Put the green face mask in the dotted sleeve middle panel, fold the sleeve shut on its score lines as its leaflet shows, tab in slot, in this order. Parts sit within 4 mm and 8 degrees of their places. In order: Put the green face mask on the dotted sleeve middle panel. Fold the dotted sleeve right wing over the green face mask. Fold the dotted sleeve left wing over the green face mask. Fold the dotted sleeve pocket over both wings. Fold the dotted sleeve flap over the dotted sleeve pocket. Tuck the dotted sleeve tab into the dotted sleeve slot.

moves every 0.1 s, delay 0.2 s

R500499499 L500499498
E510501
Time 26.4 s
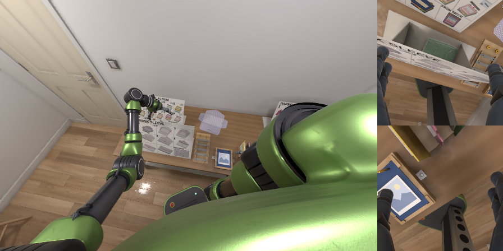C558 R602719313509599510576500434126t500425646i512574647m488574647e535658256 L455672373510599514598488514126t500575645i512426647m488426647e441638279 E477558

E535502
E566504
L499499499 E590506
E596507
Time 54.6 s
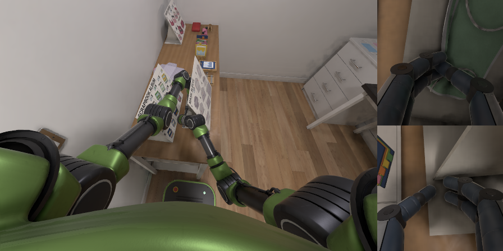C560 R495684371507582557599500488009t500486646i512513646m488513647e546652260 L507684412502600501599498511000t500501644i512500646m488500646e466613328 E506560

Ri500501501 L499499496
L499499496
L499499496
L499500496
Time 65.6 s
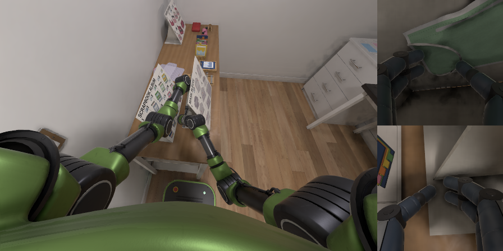C560 R495684371507582557599500489010t500486646i512513647m488513647e546652260 L516684405528593475558504582041t500530645i512471646m488471647e466620322 E506560

L499501503t500495500m500505500
L499501504t500495500i500505500m500505500
L499501504t500495500i500501500m500505500
L499501504t500495500i500499500m500505500
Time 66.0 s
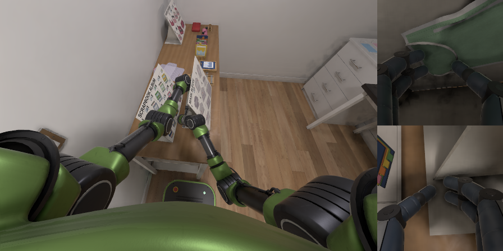C560 R495684371507582557599500489010t500486646i512513647m488513647e546652260 L516684406528593475558505582031t500523645i512472647m488478647e466619324 E506560

L499501504t500495500i500499500m500505500
L498501504t500495500m500505500
Rm500504502 L498501504t500495500m500505500
L498501504t500495500i500500501m500505500
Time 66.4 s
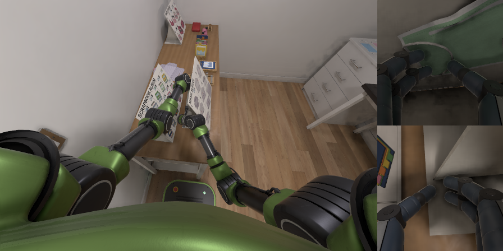C560 R495684371507582557599500489010t500486646i512513647m488513647e546652260 L516684408528593475558504582023t500517645i512471646m488483647e466617325 E506560

L499501503t500495500i500500501m500505500
L499501503t500495500i500501500m500505500
L499501503t500495500i500501500m500505500
L498501504t500495500m500505500
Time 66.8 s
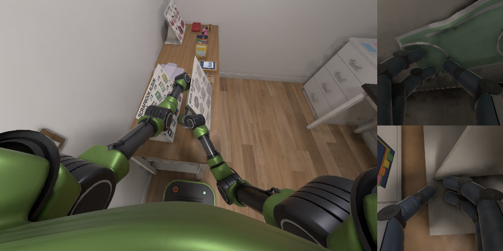C560 R495684371507582557599500489010t500486646i512513647m488513647e546652260 L516684409528593475557504582015t500511645i512470647m488489647e467614327 E506560

L498501504t500495500m500506500
L498501503t500495500i500501500m500506500
Lt500495500m500506500
Lt500497498i500504499m500503498
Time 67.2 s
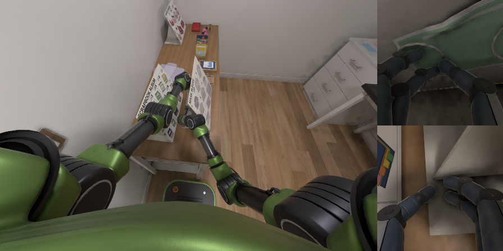C560 R495684371507582557599500489010t500486646i512513647m488513647e546652260 L516684411528593475557504582006t500506646i512470647m488494647e467611329 E506560

Lt500489494i500511498m500509495
Lt500482489i500518496m500516491
Rm500503501 L500501499t500478486i500520494m500520489
Ri500501500 Lt500481488i500514496
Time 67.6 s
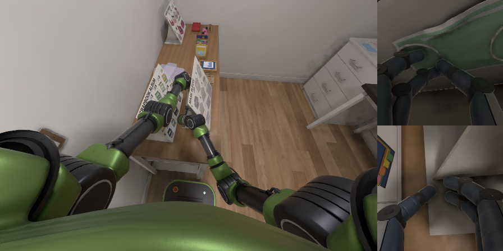C560 R495684371507582557599500489010t500486646i512513647m488513647e546652260 L515684411528593475558504582000t500502644i512474646m488496647e467610330 E506560

Lt500487492i500506498m500517491
L500499499t500488493i500502500m500517492
Rm500504501 Li500503500
Lt500487492i500503499m500518491
Lt500486492i500504499
Lm500518491
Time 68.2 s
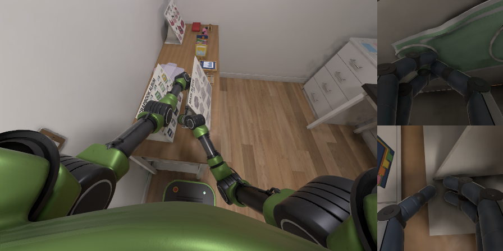C560 R495684371507582557599500489010t500486646i512513646m488513646e546652260 L515685411528593475558504582000t500496641i512487643m488498646e467610330 E506560

L499497498t500496497i500501500m500509495
L498494497t500515502i500495502m500493499
Ri500501501m500504502 L498493495t500521503i500491503m500484500
L498493492t500525504i500490503m500485500
L499495490500500501500t500520503m500483501
L500497488i500497501m500490501
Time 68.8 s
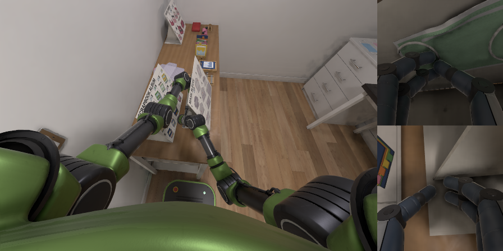C560 R495684371507582557599500489010t500486646i512513646m488513646e546652260 L515684410528593475558504582000t500504642i512484645m488494645e466612328 E506560

Rm500503502 L501497488
L502498487500501501500
L502499487
L502499487
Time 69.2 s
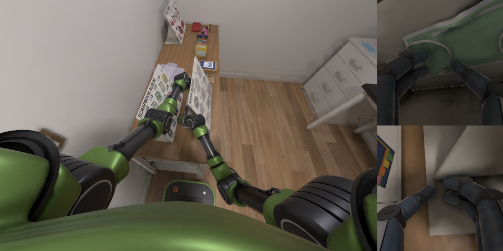C560 R495684371507582557599500489010t500486646i512513647m488513647e546652260 L515682408528593476558504582029t500524645i512477647m488478647e466618324 E506560

L502499488499500501500
L502499488
L502500488499500501500
L501501490
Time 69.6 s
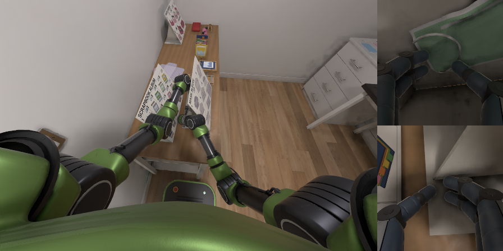C560 R495684371507582557599500489009t500486646i512513647m488513647e546652260 L515682404527593475558505581030t500524645i512477647m488477647e466622320 E506560

L501502492
L500504493
L500504494
L499504495
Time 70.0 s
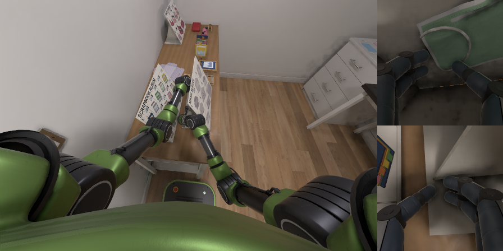C560 R495684371507582557599500489009t500486646i512513647m488513647e546652260 L516683401526593475558506581030t500524645i512477647m488477647e466625318 E506560

Rm500504502
hold
L500500498
Rm500504501
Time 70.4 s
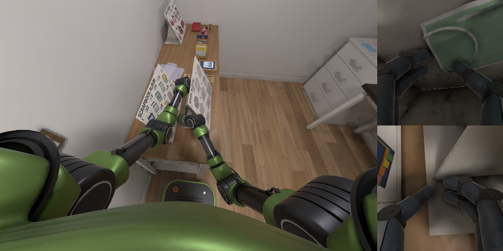C560 R495684371507582557599500489009t500486646i512513647m488513647e546652260 L516684399526593475558506581030t500524645i512477647m488477647e465627316 E506560

hold
hold
L500500500
L500501500
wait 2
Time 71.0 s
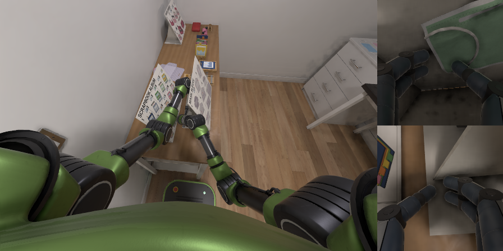C560 R495684371507582557599500489010t500486646i512513647m488513646e546652260 L516684399526593475558506581030t500524645i512477647m488477647e465627316 E506560

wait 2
L500501500
L500501502
L500502505
L500501506
L500501507i500502500
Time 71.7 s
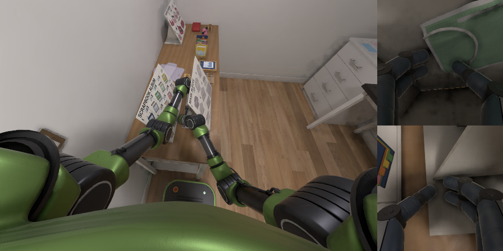C560 R495684371507582557599500489010t500486646i512513647m488513646e546652260 L516684399526593474558506581030t500524645i512476647m488477647e465626317 E506560

Rm500504502 L500501508501500500500
L500501508
L500500507i500503500
L500500507
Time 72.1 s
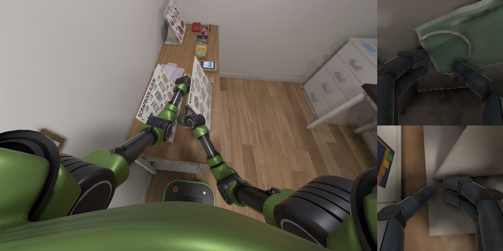C560 R495684371507582557599500489010t500486646i512513647m488513646e546652260 L516684402526593474558506581030t500524645i512475647m488477647e466624319 E506560

L500501506i500503499
L500501505i500503499
hold
Li500502500
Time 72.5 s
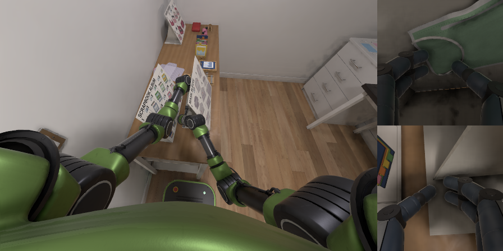C560 R495684371507582557599500489010t500486646i512513647m488513647e546652260 L516684404526593475558506581030t500524645i512477647m488477647e466621322 E506560

hold
hold
L499497499500501500500t500499500i500501500m500502500
L497493500501503500500t500493498i500504499m500506498
L495492500503508500500t500487496i500509498m500510497
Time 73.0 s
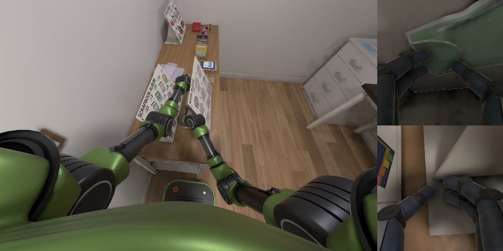C560 R495684371507582557599500489010t500486646i512513647m488513647e546652260 L516684405526593475558506581029t500524645i512478646m488477647e467620323 E506560

L493493500506514501500t500484495i500511497m500512496
L492496499508519501500t500503502i500499501m500498501
L491497499509522501500
L491498499509522501500
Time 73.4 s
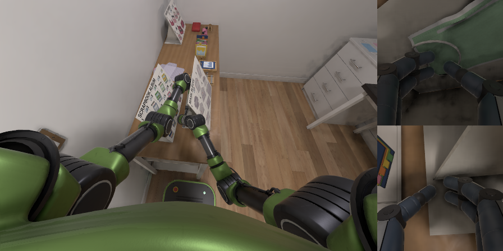C560 R495684371507582557599500489010t500486646i512513647m488513647e546652260 L514682405523594476566503575007t500511642i512486644m488487644e466620322 E506560

Ri500501500 L491498499508522501500
L491498499508522501500
L491498500509523501500
L492499499509523501500
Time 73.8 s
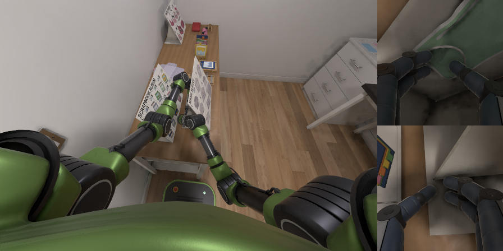C560 R495684371507582557599500489010t500486646i512513647m488513647e546652260 L511682405516597481582498557023t500521646i512481646m488481646e465620323 E506560

L493500499509523502500
L494500498508522502500
L495501498508522502500
L496501498509522501500
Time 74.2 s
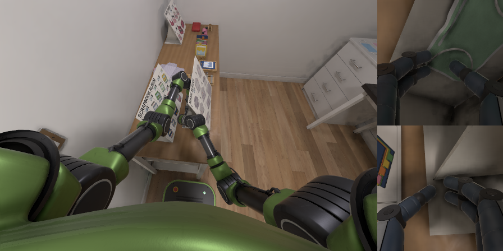C560 R495684371507582557599500489010t500486646i512513647m488513647e546652260 L508682405510599487594495534023t500521646i512481646m488480646e464620323 E506560

L496502499509523501500
L497503498508522501500
L498504498507520501500
L500505498505514501500
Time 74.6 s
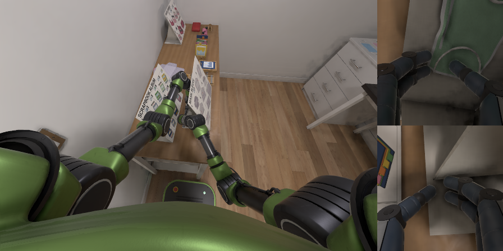C560 R495684371507582557599500489010t500486646i512513647m488513647e546652260 L507683405506600495599494509023t500521646i512481646m488480646e464620323 E506560

L501505499
L501504499
hold
Rm500504501
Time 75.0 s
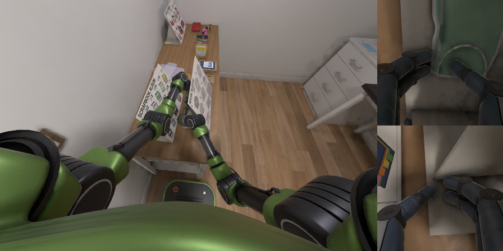C560 R495684371507582557599500489010t500486646i512513647m488513647e546652260 L507684405505600500600495493023t500521646i512481646m488480646e464619323 E506560

hold
hold
L500500499
L500501499
L500502499
Li500499501
hold
Rm500503502
Ri500500501 Lm500499501
Li500498501
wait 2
L501502499500500499500t500495500i500504501m500504501
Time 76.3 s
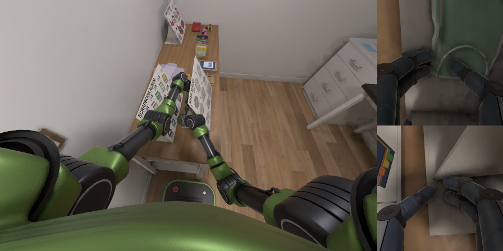C560 R495684371507582557599500489010t500486646i512513647m488513647e546652260 L507685406505600500600495493023t500521646i512481646m488480646e464619324 E506560

L502502499i500505500m500505500
L503503498500500498500t500494500
L505503498499500497500t500498499i500503499m500503499
L505502498t500493497i500506498m500506498
Ri500500499 L505501498499500497500t500488495i500509497m500510497
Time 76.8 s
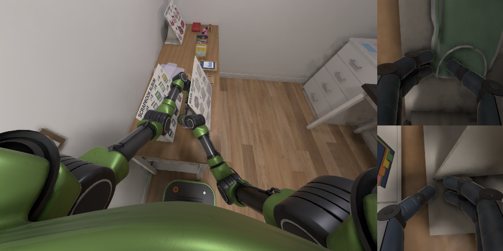C560 R495684371507582557599500489010t500486646i512513647m488513647e546652260 L507685406506600500600495493015t500516646i512484647m488484647e464619324 E506560

L504501498t500488495i500510497m500510497
hold
L501500499t500497499i500504499m500503499
Lt500500501i500501500m500500501
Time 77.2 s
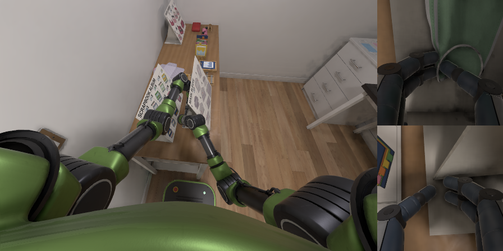C560 R495684371507582557599500489009t500486646i512513646m488513647e546652260 L509685405508600499599492493000t500506642i512492644m488492644e464618324 E506560

Lt500502502i500499501m500499501
Lt500503502i500498501m500498501
Rm500504502 Lt500503502i500498501m500498501
Lm500497501
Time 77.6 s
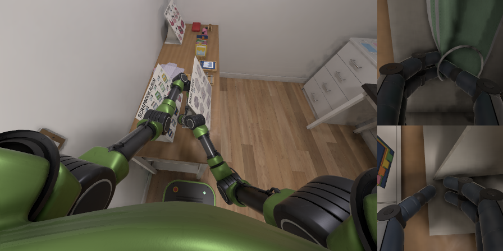C560 R495684371507582557599500489009t500486646i512513646m488513647e546652260 L509685405509600499599491493000t500507643i512492644m488492644e464618324 E506560

Lt500502501i500497501
Lt500502501i500497502m500497502
Lt500502501
Lt500502501
L500503499500499501500
Rm500505501 L500504499500499502500
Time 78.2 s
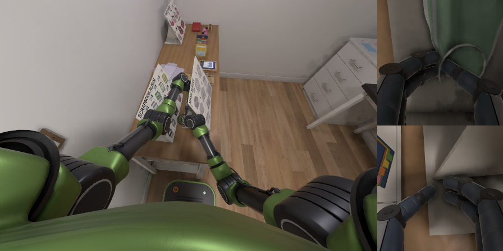C560 R495684371507582557599500489009t500486646i512513646m488513647e546652260 L509685405509600499599491493002t500510645i512491645m488491645e464618324 E506560

hold
hold
L499504499500500501500
Rm500504502
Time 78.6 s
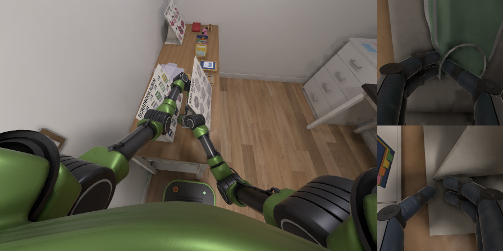C560 R495684371507582557599500489010t500486646i512513646m488513646e546652260 L509685406508600499600492494002t500511645i512492645m488491645e465618325 E506560

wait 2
Lt500496499i500502500m500501500
Lt500488494i500508497m500507497
Lt500480490i500514494m500514494
Lt500481489i500514493m500515493
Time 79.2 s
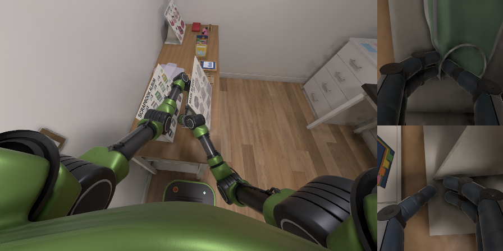C560 R495684371507582557599500489010t500486646i512513646m488513646e546652260 L509685406507600499600493494000t500509644i512492645m488492645e465618325 E506560

Lm500513494
hold
Lt500484491
L501503498
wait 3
R501504499m500503502 L500502498500495500500
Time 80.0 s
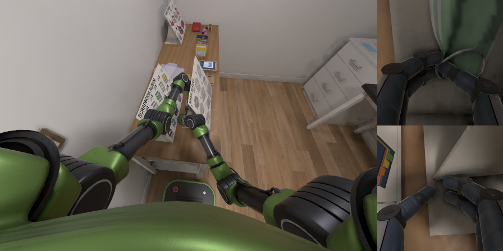C560 R495684371507582557599500489010t500486646i512513646m488513646e546652260 L509686406507600499600493494000t500505642i512495644m488495644e465618325 E506560

L499501498500489500500
L499501498500484500500
L499501498500482500500
R500504499 L499501498500481500500
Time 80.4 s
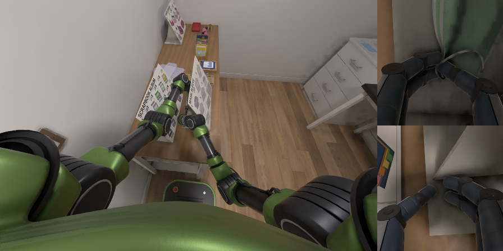C560 R495684371507582557599500489009t500486646i512513646m488513646e546652260 L509686406507600500600493501000t500505642i512495644m488495644e465619323 E506560

L498501498500481500500
L499501499500481500500
Rm500504502 L499501499500482500500
L499501499500487500500
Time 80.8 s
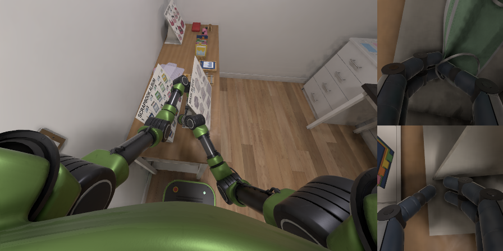C560 R495684371507582557599500489009t500486646i512513646m488513646e546652260 L508686406507600501598493521000t500505642i512495644m488495644e464625319 E506560

hold
Rm500505502
hold
hold
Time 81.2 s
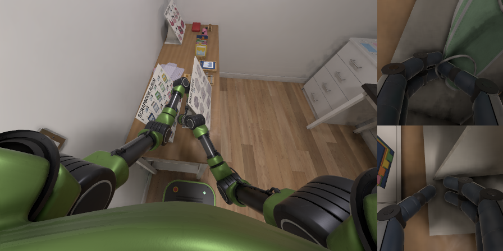C560 R497685371507582557599500488009t500486646i512513646m488513646e547654260 L510687406507600502594493534000t500505642i512495644m488495644e466630315 E506560

hold
L500501498
L499501497
L499501496
L499501495
L500501495
L500501495
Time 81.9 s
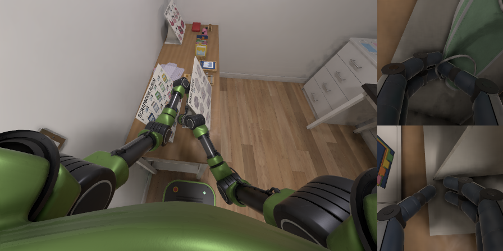C560 R495684371507582557599500489010t500486646i512513646m488513646e546652260 L508686405506600502594493535000t500505642i512495644m488495644e464629315 E506560

L500501495
L500501495
Rm500504503 L500501494
L500501494
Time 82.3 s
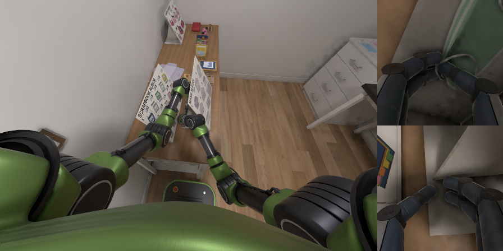C560 R495684371507582557599500489010t500486646i512513646m488513646e546652260 L508686404506600502594493535000t500505642i512495644m488495644e463629314 E506560

L500501494
L500501494
Ri500500501 L500501493
L500501493
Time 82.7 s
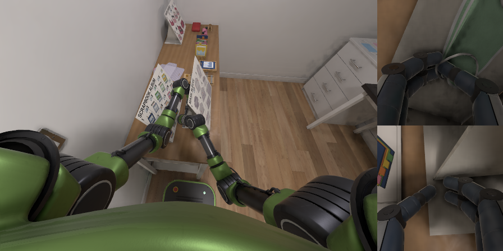C560 R495683371507582557599500488009t500486646i512513646m488513647e546652260 L508686404506600503594493534000t500505642i512495644m488495644e463630313 E506560

R500499499m500505502 L500500500500500500500
hold
hold
Rm500504501
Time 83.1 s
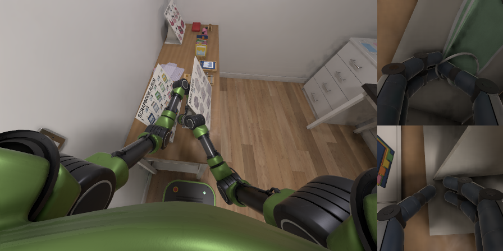C560 R495683370507582557599500488009t500486646i512513646m488513647e546652260 L508686403506600503594493534000t500505642i512495644m488495644e463631312 E506560

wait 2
R501502501m500503500 L501501497
R501503501
Rm500502500 L500500496
Ri500501500 L500500495
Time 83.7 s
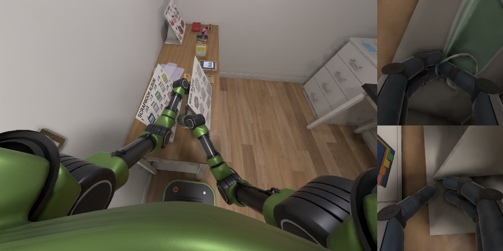C560 R495683370507582557599500488010t500486646i512513647m488514647e546652260 L508686403506600503594493535000t500505642i512495644m488495644e463630313 E506560

L500500496499500500500
R500502501m500501501
hold
Rm500501501
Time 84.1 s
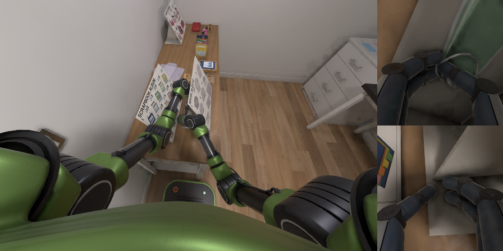C560 R495684371507582557599500488010t500486646i512512646m488514647e546652260 L508686403506600503594493535000t500505642i512495644m488495644e463631312 E506560

Ri500502501
hold
Rm500500501
L500500496
Ri500502502 L500500495
hold
L500501495
Rm500499500
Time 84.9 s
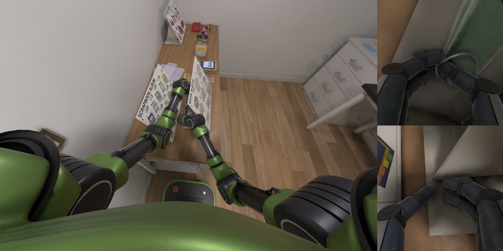C560 R495683371507582557599500488010t500486646i512512646m488514647e546652260 L507685403506600503594493535000t500505642i512495644m488495644e463631312 E506560

Ri500503501
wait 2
Rm500499500 L500500495
L500500494
Ri500504502
Rm500498500 L500501494
hold
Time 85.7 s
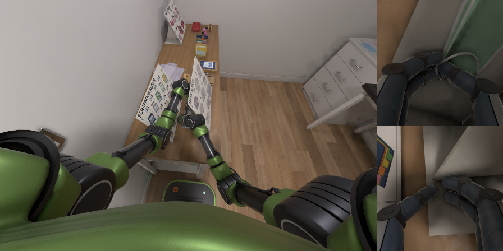C560 R495684370507582557599500488010t500486646i512512646m488514647e546652260 L507685402506600503594493535000t500505642i512495644m488495644e463631312 E506560

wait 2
L500500494
Ri500505502 L500500493
hold
Rm500497500 L500501492
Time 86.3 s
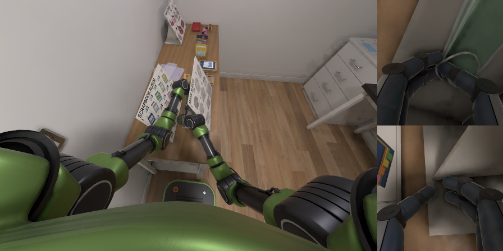C560 R495684370507582557599500488010t500486646i512512646m488514647e546652260 L507685402506600503594493535000t500505642i512495644m488495644e463632311 E506560

Ri500505503
hold
Ri500506503
hold
